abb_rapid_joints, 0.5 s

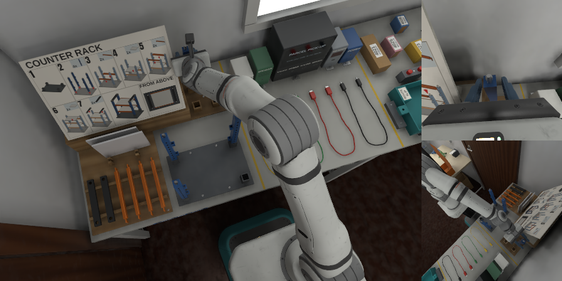R joints -13 39 97 60 -15 131, 791 116 1034, 80 -5 -60, -6 -100 0, 44. Torso joints 553. Camera 206 235 1894, 30 -10 -95, -35 -94 -1
MoveAbsJ [-13.0,39.3,96.6,60.2,-15.2,131.0], vmax, fine, tool0;
g_MoveTo 43.6;
Set_torso [552.7];

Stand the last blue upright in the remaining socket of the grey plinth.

MoveAbsJ [-12.9,39.8,95.9,60.5,-15.1,130.7], vmax, fine, tool0;
g_MoveTo 3.6;
